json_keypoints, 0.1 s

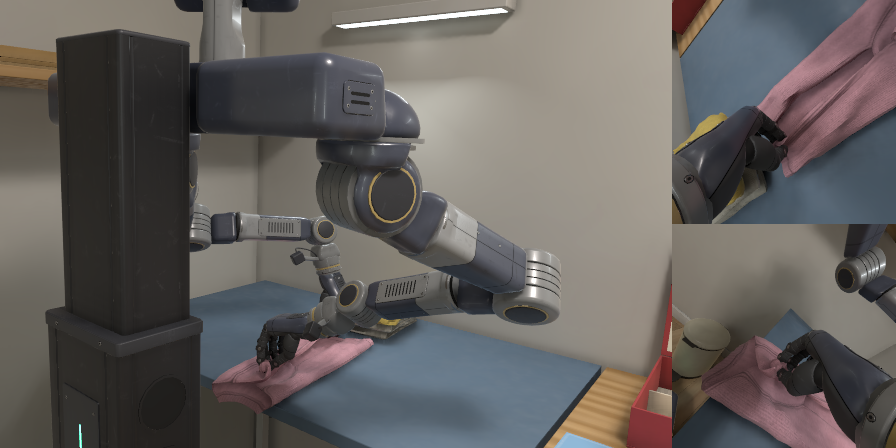R 272 133 38, -4 36 -93, -19 91 36, 0, tips 16 47 121, 25 56 125, 4 57 125, -13 52 122, -28 54 109. L 531 205 26, 0 35 -94, -7 94 35, 0, tips 10 -48 120, 17 -57 126, 3 -57 127, -12 -49 122, -28 -51 110. Base. Camera -482 -603 484, 78 61 -16, 62 -78 4
{"right": {"points": [276.1, 89.8, 150.1, 273.7, 124.0, 34.6, 270.0, 142.3, 41.9], "thumb": [15.5, 46.7, 120.7], "index": [24.6, 56.1, 124.9], "middle": [3.6, 56.6, 124.6], "ring": [-13.0, 52.1, 122.1], "little": [-27.7, 53.9, 109.5]}, "left": {"points": [530.8, 163.2, 138.6, 530.2, 214.1, 29.4, 531.7, 195.4, 22.5], "thumb": [10.0, -48.5, 120.2], "index": [17.0, -57.1, 125.8], "middle": [2.5, -57.5, 126.6], "ring": [-12.3, -49.4, 122.0], "little": [-28.0, -50.9, 109.6]}, "base": [0.0, 0.0, 0.000]}

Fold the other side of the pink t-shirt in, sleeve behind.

{"right": {"points": [276.0, 90.8, 150.4, 273.6, 125.1, 35.0, 269.9, 143.3, 42.2], "thumb": [19.4, 70.8, 106.9], "index": [20.0, 38.5, 117.0], "middle": [4.2, 48.3, 120.5], "ring": [-13.0, 52.6, 122.0], "little": [-27.6, 53.8, 109.5]}, "left": {"points": [531.1, 163.9, 138.3, 530.5, 214.7, 29.1, 532.0, 196.0, 22.2], "thumb": [19.2, -72.5, 106.5], "index": [19.7, -36.9, 117.3], "middle": [4.4, -44.2, 120.2], "ring": [-12.3, -49.3, 122.0], "little": [-27.9, -50.9, 109.7]}}
